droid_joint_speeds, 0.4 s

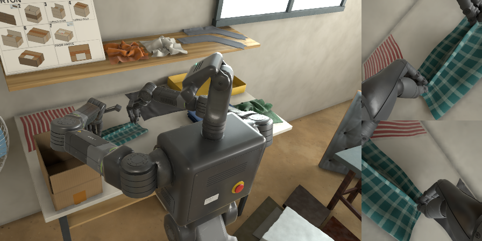R joints 72 9 -74 44 60 -57 17, 655 -64 834, -15 -5 -99, 93 33 -15, 0, tips 14 45 124, 23 55 127, 4 49 124, -13 51 122, -29 53 110. L joints 84 24 -103 64 74 -53 42, 615 143 832, -22 2 -97, -97 10 22, 0, tips 15 -39 126, 22 -53 126, 3 -53 126, -13 -51 122, -29 -53 110. Torso joints 304. Base. Camera -490 480 1805, 65 -47 -60, -52 -85 10

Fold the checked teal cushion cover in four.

[0.00, 0.01, -0.01, 0.03, -0.02, 0.01, 0.03, 0.53, -0.002, -0.061, 0.005, 0.001, 0.055, 0.000, 0.000, 0.048, 0.000, 0.003, 0.039, -0.002, 0.005, 0.045, -0.003, 0.00, 0.00, 0.00, 0.01, -0.02, 0.01, 0.02, 0.53, -0.002, 0.065, 0.003, -0.001, -0.050, 0.000, 0.001, -0.050, 0.001, 0.002, -0.043, -0.005, 0.005, -0.042, -0.003, 0.000, 0.000, 0.000, 0.000]
